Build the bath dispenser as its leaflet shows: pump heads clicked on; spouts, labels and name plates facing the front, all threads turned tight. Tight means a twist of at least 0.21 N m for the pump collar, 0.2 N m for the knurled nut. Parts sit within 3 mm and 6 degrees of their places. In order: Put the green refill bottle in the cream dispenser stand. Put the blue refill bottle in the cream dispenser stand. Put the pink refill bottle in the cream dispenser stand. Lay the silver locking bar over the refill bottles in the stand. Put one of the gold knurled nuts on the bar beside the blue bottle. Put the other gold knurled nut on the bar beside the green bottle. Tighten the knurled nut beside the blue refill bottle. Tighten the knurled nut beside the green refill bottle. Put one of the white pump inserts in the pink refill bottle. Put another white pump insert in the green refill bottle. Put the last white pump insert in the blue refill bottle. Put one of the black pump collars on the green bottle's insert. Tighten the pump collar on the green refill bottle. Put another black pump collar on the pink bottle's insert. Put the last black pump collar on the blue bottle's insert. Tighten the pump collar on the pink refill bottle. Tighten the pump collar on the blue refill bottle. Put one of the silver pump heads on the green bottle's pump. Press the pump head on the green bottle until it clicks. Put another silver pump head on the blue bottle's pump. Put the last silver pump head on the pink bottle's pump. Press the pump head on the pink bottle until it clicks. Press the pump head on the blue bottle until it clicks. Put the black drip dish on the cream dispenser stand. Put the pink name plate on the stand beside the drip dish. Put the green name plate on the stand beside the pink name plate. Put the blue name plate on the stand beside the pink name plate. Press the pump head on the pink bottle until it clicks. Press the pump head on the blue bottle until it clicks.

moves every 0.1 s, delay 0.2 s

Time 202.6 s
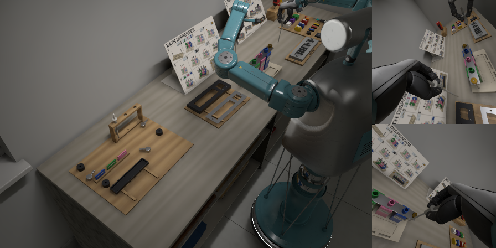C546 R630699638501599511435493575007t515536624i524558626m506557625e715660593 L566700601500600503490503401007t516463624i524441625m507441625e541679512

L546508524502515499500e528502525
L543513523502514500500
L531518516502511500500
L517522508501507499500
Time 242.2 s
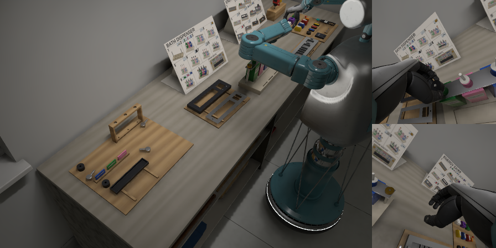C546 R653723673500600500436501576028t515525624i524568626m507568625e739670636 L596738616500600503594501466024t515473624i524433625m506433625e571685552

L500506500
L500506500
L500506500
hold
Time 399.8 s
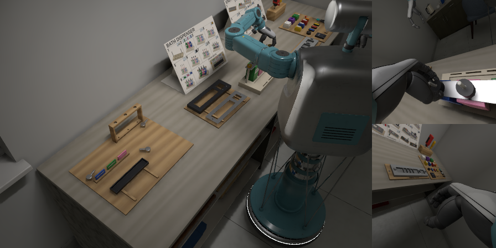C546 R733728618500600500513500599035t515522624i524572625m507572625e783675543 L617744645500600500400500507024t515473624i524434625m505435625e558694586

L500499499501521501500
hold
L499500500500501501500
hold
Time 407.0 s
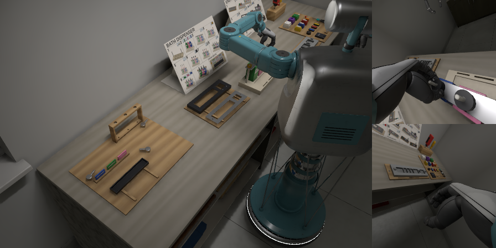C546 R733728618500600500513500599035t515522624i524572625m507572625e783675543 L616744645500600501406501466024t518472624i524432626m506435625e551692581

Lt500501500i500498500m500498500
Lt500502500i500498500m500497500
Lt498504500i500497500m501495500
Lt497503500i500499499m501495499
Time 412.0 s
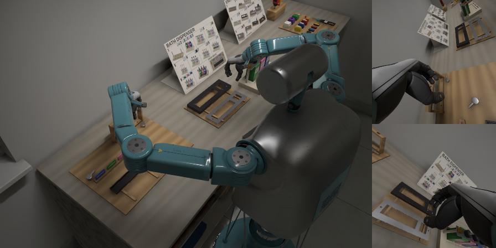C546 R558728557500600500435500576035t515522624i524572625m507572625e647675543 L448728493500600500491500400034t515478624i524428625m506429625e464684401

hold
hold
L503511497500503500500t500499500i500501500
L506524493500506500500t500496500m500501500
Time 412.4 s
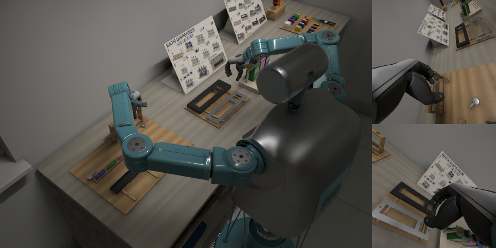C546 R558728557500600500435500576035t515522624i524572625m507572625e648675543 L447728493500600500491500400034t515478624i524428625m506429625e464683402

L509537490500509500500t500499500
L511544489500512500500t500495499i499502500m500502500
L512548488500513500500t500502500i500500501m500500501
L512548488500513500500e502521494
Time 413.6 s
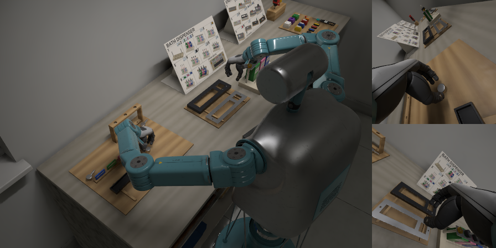C546 R558728557500600500435500576035t515522624i524572625m507572625e648675543 L456771484499600500455500411033t515477624i524429625m506429625e466704399

hold
L500500501
L501500501
L501500501
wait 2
L500506500500502499500
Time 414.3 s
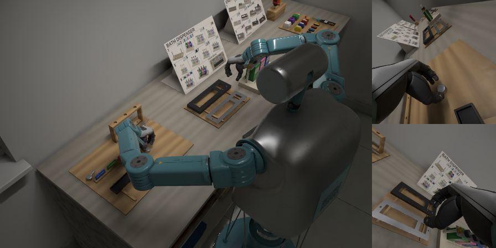C546 R558728557500600500435500576035t515522624i524572625m507572625e647675543 L456771484499600500455499411033t515477624i524429625m506429625e466704399

L501513500500503499500
L501517500
L500515500
L500509500
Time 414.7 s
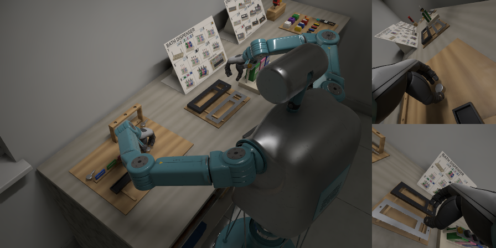C546 R558728557500600500435500576035t515522624i524572625m507572625e647675543 L457774484500600500453500412033t515477624i524429625m506429625e466706400

hold
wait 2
Lt500495500i500505500m500505500
Lt500489500i500511500m500511500
Lt500497500i500501500m500501500
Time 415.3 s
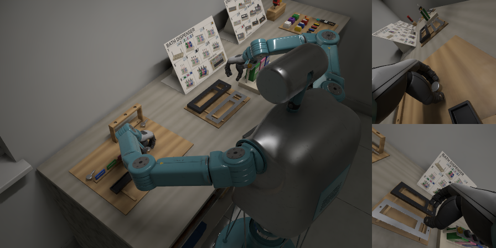C546 R558728557500600500435500576035t515522624i524572625m507572625e647675543 L457778484500600500453500412033t515477624i524429625m506429625e467708401

Lt500493499i500503499m500502499
Lt500501500i500504500m500501500
Lt500499500i500503500
Lt500495498i500503499m500504499
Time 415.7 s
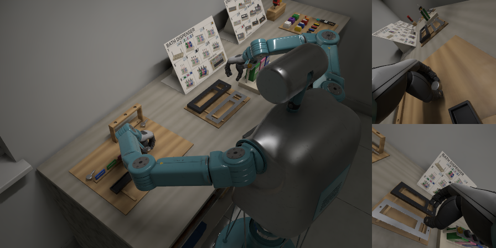C546 R558728557500600500435500576035t515522624i524572625m507572625e647675543 L457778484500600500453500412022t515471624i524434625m506434625e467708401

Lt501490497i499503498m500504498
L500494499500499500500t501493498i500501499m500502499
L500482499500496500500i499503500m500503499
L500473496500491500500t500495499
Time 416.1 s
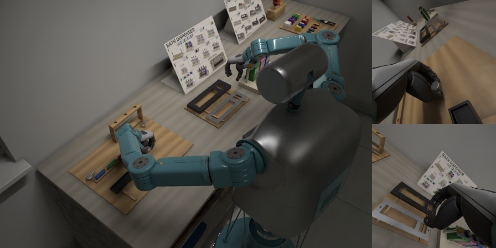C546 R558728557500600500435500576035t515522624i524572625m507572625e647675543 L457778484500600500453500412016t515469623i524437625m506437625e467708401

L502469491500486500500m500504499
L503469486500483500500t500494499e495476469
L503469485501482500500t500493498i500504499e497477468
L503470484500481499500t501491498m500504499e499479471
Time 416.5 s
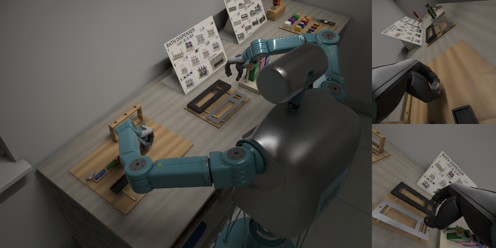C546 R558728557500600500435500576035t515522624i524572625m507572625e648675543 L457768482500600500464500407015t515468623i523438625m506437625e465702394

L503470484500481499500
L502470483500481500500t501491498i499505499m500505499
L503471482500481500500m499506498
L503471483500481499500t500491498
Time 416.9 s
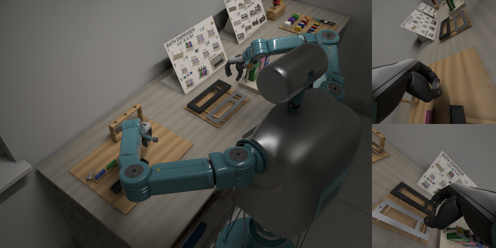C546 R558728557500600500435500576035t515522624i524572625m507572625e648675543 L458755475500600500491500400014t516467623i524438625m507437625e464693382

L503471483500481499500
L502471483500481499500
L503471482500481500500
L503472482499482500500
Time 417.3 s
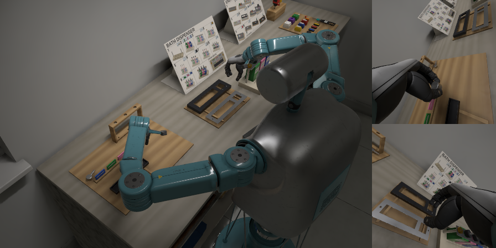C546 R558728557500600500435500576035t515522624i524572625m507572625e647675543 L459742468500600501519501402014t515468624i523439625m506438625e466688372

L503474484499483499500
L502481488500487499500
L501491494500494500500
hold
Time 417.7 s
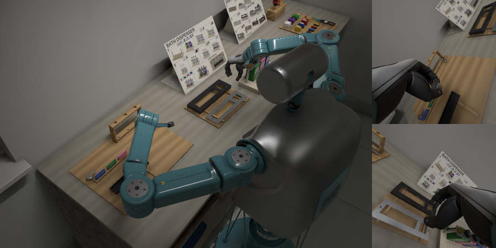C546 R558728557500600500435500576035t515522624i524572625m507572625e647675543 L460730460500600500544500410014t515468624i523439625m506438625e468685365

hold
hold
hold
B500499500
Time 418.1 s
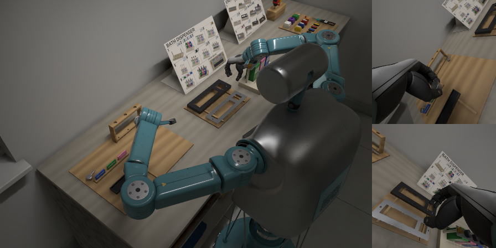C546 R558728557500600500435500576035t515522624i524572625m507572625e647675543 L460728459500600500549500413014t515468624i523439625m506438625e468684364

B500496500
B499491500
B499485500
B498479500
B498473500
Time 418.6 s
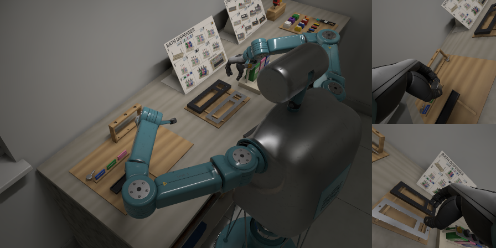C546 R559728558500600500435500576035t515522624i524572625m507572625e649675544 L461728460500600500549500413014t515468624i523439625m506438625e470684365

B497467500
B497462500
B496457500
B496452500
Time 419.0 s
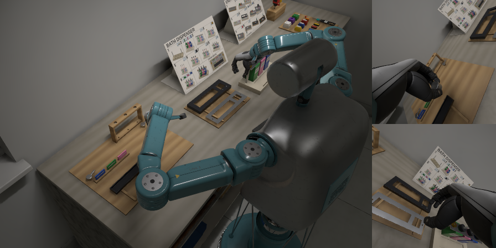C546 R569728564500600500435500576035t515522624i524572625m507572625e658675551 L471728467500600500549500413014t515468624i523439625m506438625e479684372

B496447500
B496443500
B495440501
B494437501
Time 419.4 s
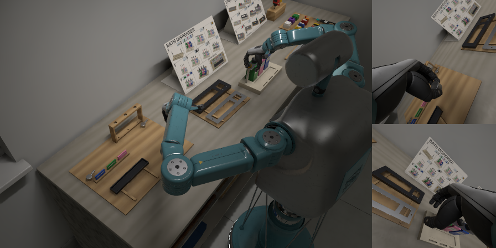C546 R586728577500600500435500576035t515522624i524572625m507572625e675675563 L488728479500600500549500413014t515468624i523439625m506438625e496684385

B494434500
B495432500
B495430500
Lt500490497m500504499 B494429500
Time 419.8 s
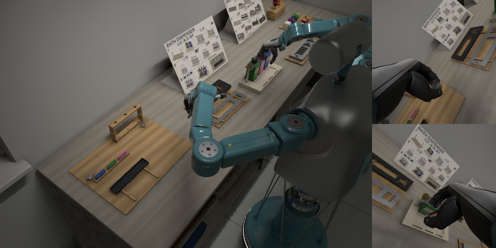C546 R608728593500600500435500576035t515522624i524572625m507572625e698675580 L511728495500600500549500413014t515468624i523439625m506438625e519684401

B494429500
B494429500
B494429500
B494430501
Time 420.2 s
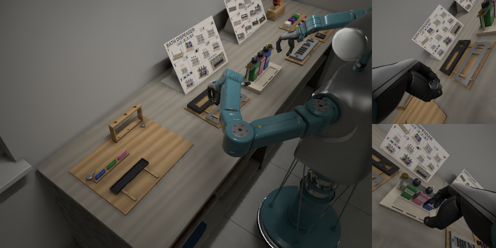C546 R634728612500600500435500576035t515522624i524572625m507572625e723675599 L536728514500600500549500413014t515468624i523439625m506438626e544684420

B494432501
B495435500
B495437500
B495440500
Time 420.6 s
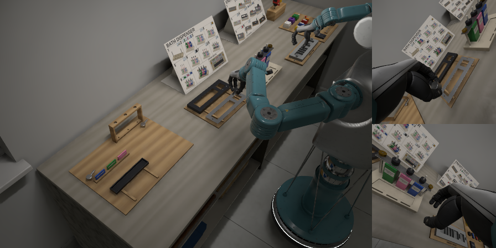C546 R659728631500600500435500576035t515522624i524572625m507572625e748675617 L562728533500600500549500413014t514467624i523439625m506437626e570684438

B495443500
B496447500
B496452500
B496457500
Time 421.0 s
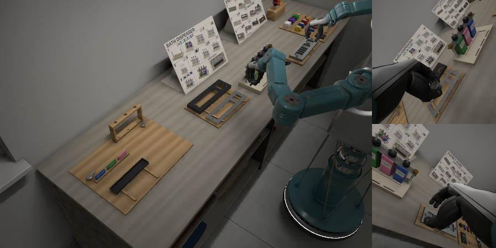C546 R681728647500600500435500576035t515522624i524572625m507572625e770675633 L583728549500600500549500413014t514467624i523439625m506437626e591684454

B497462500
B498467501
Lt502490497i499506498m500506498 B498473501
B498479500
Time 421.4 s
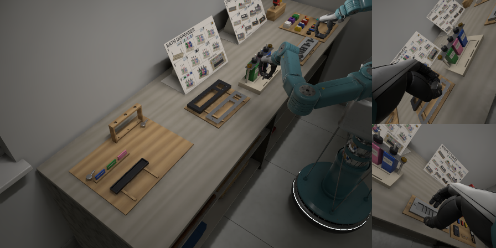C546 R697728659500600500435500576035t515522624i524572625m507572625e786675645 L599728560500600500549500413014t514467624i523439625m506437626e607684466

B498485499
B499491500
hold
hold
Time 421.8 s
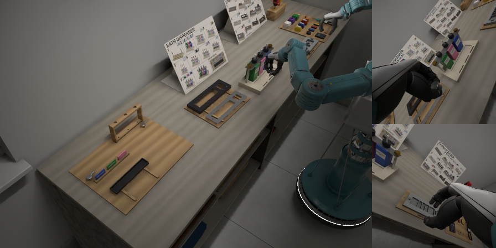C546 R705728665500600500435500576035t515522624i524572625m507572625e794675651 L607728566500600500549500413014t515468624i523439625m506438626e615684472

hold
hold
hold
hold
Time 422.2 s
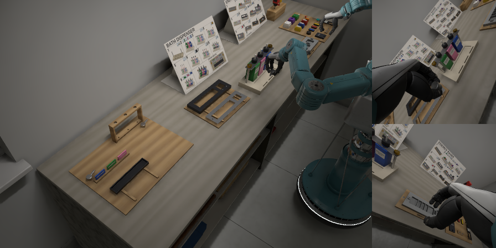C546 R705728665500600500435500576035t515522624i524572625m507572625e795675652 L608728566500600500549500413014t515468624i523439625m506438626e616684472

hold
L498497509500493500500
L496494518501486500500
L495493522501483500500
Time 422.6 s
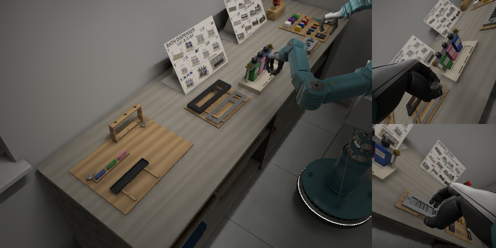C546 R705728665500600500435500576035t515522624i524572625m507572625e795675652 L608728567500600500550500414014t515468624i523439625m506438626e616684472

L495494522501482500500
L495494522501482501500
L495494522500482501500
L495494522500482500500
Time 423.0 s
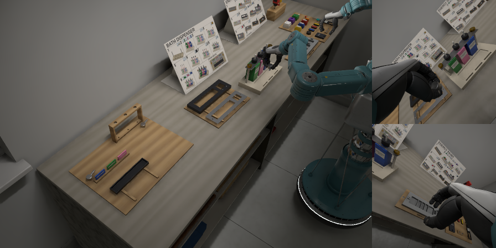C546 R705728665500600500435500576035t515522624i524572625m507572625e795675652 L606725576500600502570501429014t515468624i523439625m506438626e613683483

L495494522501482500500
L495495522501482501500
L495495522501482501500e502493537
L495496522500483501500e503493535
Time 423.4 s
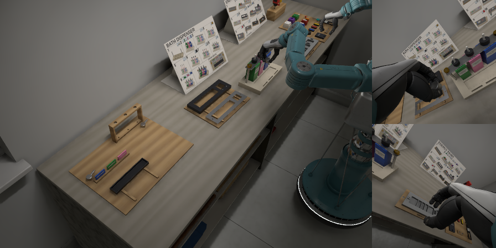C546 R705728665500600500435500576035t515522624i524572625m507572625e795675652 L604723586499600502587502450014t515468624i523439625m506438626e611682498

L494496522500483501500e505494536
L494497523500482501500
L494495523501482501500
L495497523501483501500
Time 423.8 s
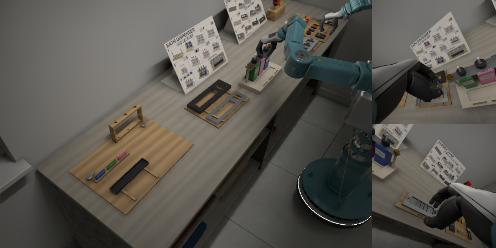C546 R705728665500600500435500576035t515522624i524572625m507572625e795675652 L601721595498600502597503475014t515468624i523439625m506438626e612680514

L495498523501483501500
L495500523501482501500
L495501523500482501500
L495502522500482501500
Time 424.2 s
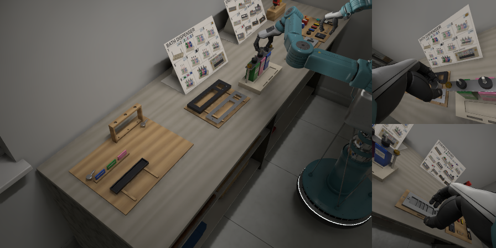C546 R705728665500600500435500576035t515522624i524572625m507572625e795675652 L599720605496600502600504501014t515468624i523439625m506438626e617679529

L495505521500482501500
L496512518500483501500
L497518513501484502500
L498524506501490501500
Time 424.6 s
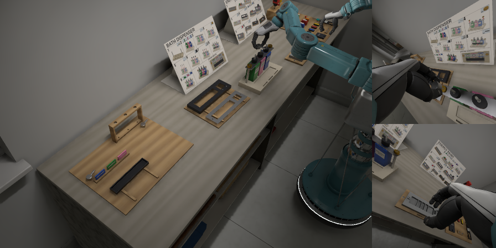C546 R705728665500600500435500576035t515522624i524572625m507572625e795675652 L597721614495600501596504528014t515468624i523439625m506438626e627679546

L499526502
L499518500
L499508500500500501500
hold
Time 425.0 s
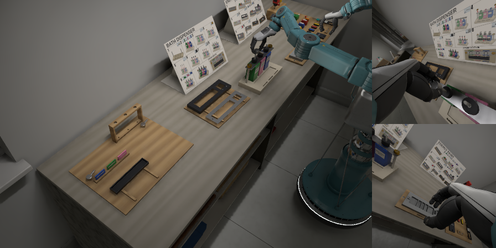C546 R705728665500600500435500576035t515522624i524572625m507572625e795675652 L596731617495600501592505539014t515468624i523439625m506438626e634685554

hold
Lt500490497m500505498
hold
hold
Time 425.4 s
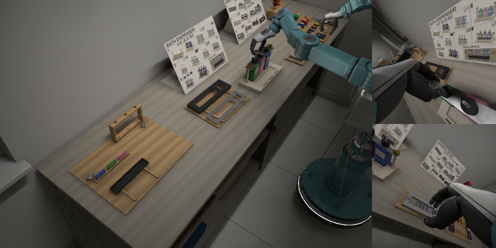C546 R705728665500600500435500576035t515522624i524572625m507572625e795675652 L596732617494600501592506539014t515468624i523439625m506438626e634686554

hold
hold
L500500499
hold
hold
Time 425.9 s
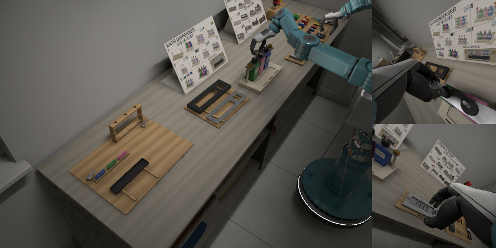C546 R705728665500600500435500576035t515522624i524572625m507572625e795675652 L596732617494600501592505539014t515468624i523439625m506438626e634686554

hold
L500500501497497499500
L500500501496494498500
L500499501497495499500
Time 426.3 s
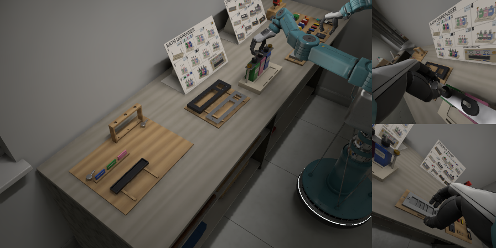C546 R705728665500600500435500576035t515522624i524572625m507572625e795675652 L596732617494600501592505539014t515468624i523439625m506438626e633686554

hold
L500500500
hold
hold
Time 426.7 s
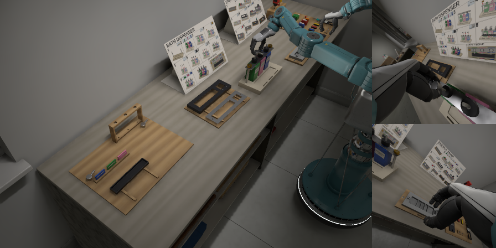C546 R705728665500600500435500576035t515522624i524572625m507572625e795675652 L596732617495600496589506544014t515468624i523439625m506438626e639685559

hold
L500500500500499500500
L499501500501497500500
L500502500501497500500
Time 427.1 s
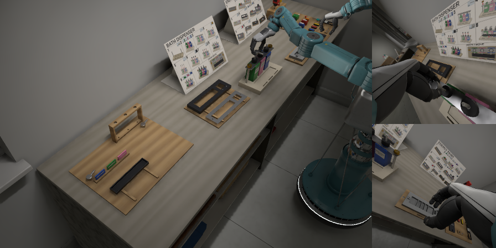C546 R705728665500600500435500576035t515522624i524572625m507572625e795675652 L596732617495600497589506544014t515468624i523439625m506438626e639686559

L500504500
L500505500
L500506500
L500506500
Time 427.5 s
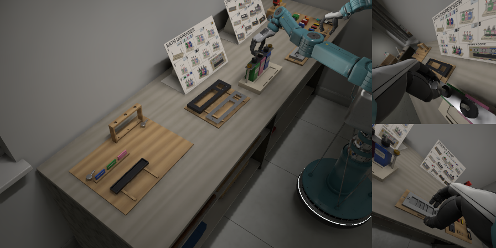C546 R705728665500600500435500576035t515522624i524572625m507572625e795675652 L596733617495600497588505547014t515468624i523439625m506438626e640686559

L500505500
hold
hold
L500502501500503500500
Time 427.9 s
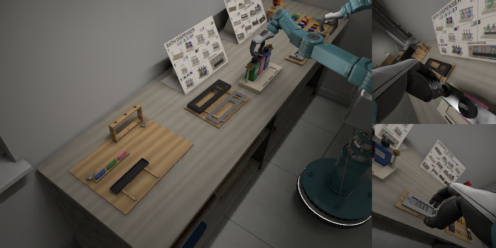C546 R705728665500600500435500576035t515522624i524572625m507572625e795675652 L596735617495600497588506547014t515468624i523439625m506438625e640687559

L500502501500506500500
L500502500500505499500
hold
hold
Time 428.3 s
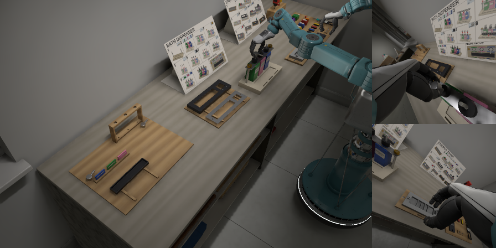C546 R705728665500600500435500576035t515522624i524572625m507572625e795675652 L596735617495600497590506544014t515468624i523439625m506438625e638687558

L500500500500500500500
hold
hold
hold
Lt501492498i499505499m500504499
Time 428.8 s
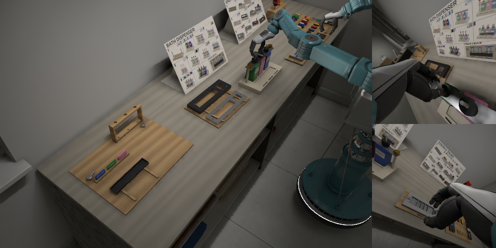C546 R705728665500600500435500576035t515522624i524572625m507572625e795675652 L596735617495600498591505542014t515468624i523439625m506438625e637687557

L500501500t500497499i500502499m500502499
L500502500t500501500i500499500m500499500
Lt500501500
Lt500502500i500498500m500498500
Lt500502500i500498500m500498500
Lt500505500i500495500m500495500
Lt500505500i500494500m500494500
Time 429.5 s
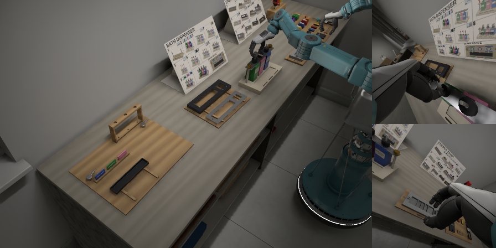C546 R705728665500600500435500576035t515522624i524572625m507572625e795675652 L596735617495600498591505542018t515470624i523437625m506436625e637687557

Lt500505500
Li500497500
hold
hold
